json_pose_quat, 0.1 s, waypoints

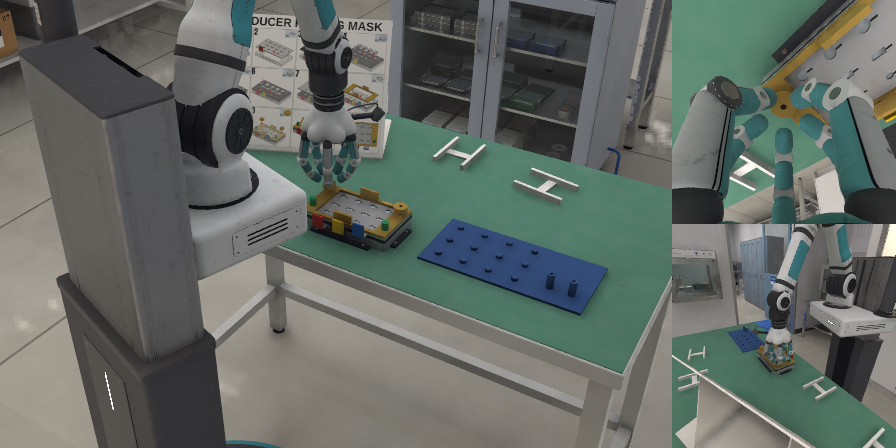R 410 154 76, 0 0 -100, -98 -21 0, 31, tips 0 -24 146, 23 -8 146, 14 19 146, -14 19 146, -23 -8 146. Base. Camera -474 -977 919, 52 65 -56, 78 -63 -1
{"arm": {"position": [0.410, 0.154, 0.076], "rotation": [0.001, 0.778, -0.629, -0.002], "gripper": 0.031, "thumb": [0.000, -0.024, 0.146], "index": [0.023, -0.008, 0.146], "middle": [0.014, 0.019, 0.146], "ring": [-0.014, 0.019, 0.146], "little": [-0.023, -0.008, 0.146]}, "base": [0.000, 0.000, 0.000]}

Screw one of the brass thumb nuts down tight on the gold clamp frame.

{"arm": {"position": [0.410, 0.154, 0.060], "rotation": [0.001, 0.777, -0.629, -0.002], "gripper": 0.032, "thumb": [0.000, -0.024, 0.147], "middle": [0.015, 0.019, 0.146], "ring": [-0.014, 0.020, 0.146]}}
